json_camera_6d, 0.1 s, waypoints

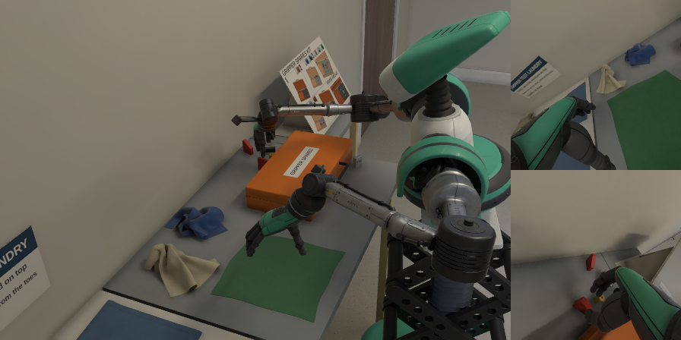R 22 -67 1988, 7 86 51, -17 -50 85, 30, tips 15 24 124, 24 69 125, 6 69 125, -10 40 66, -22 39 60. L 52 184 1357, 6 86 51, 97 7 -23, 96, tips 15 12 123, 21 -106 124, 4 -106 125, -13 -107 122, -28 -104 102. Base. Camera 1838, -6 -86 -51
{"right": {"position": [0.022, -0.067, 1.988], "rotation": [-0.984, 0.141, -0.110, -0.166, -0.497, 0.851], "gripper": 0.030, "thumb": [0.015, 0.024, 0.124], "index": [0.024, 0.069, 0.125], "middle": [0.006, 0.069, 0.125], "ring": [-0.010, 0.040, 0.066], "little": [-0.022, 0.039, 0.060]}, "left": {"position": [0.052, 0.184, 1.357], "rotation": [0.229, -0.514, 0.827, 0.971, 0.065, -0.228], "gripper": 0.096, "thumb": [0.015, 0.012, 0.123], "index": [0.021, -0.106, 0.124], "middle": [0.004, -0.106, 0.125], "ring": [-0.013, -0.107, 0.122], "little": [-0.028, -0.104, 0.102]}, "base": [0.000, 0.000, 0.000]}

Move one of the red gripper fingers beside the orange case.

{"right": {"position": [0.022, -0.055, 1.996], "rotation": [-0.984, 0.138, -0.112, -0.166, -0.496, 0.852], "gripper": 0.030, "thumb": [0.015, 0.025, 0.124], "index": [0.024, 0.069, 0.125], "middle": [0.006, 0.069, 0.125], "ring": [-0.010, 0.040, 0.067], "little": [-0.021, 0.039, 0.060]}, "left": {"position": [0.052, 0.185, 1.357], "rotation": [0.230, -0.515, 0.826, 0.971, 0.064, -0.230], "gripper": 0.096, "thumb": [0.015, 0.012, 0.123], "index": [0.021, -0.106, 0.124], "middle": [0.004, -0.106, 0.125], "ring": [-0.013, -0.107, 0.122], "little": [-0.028, -0.104, 0.102]}, "base": [0.000, 0.000, 0.001]}
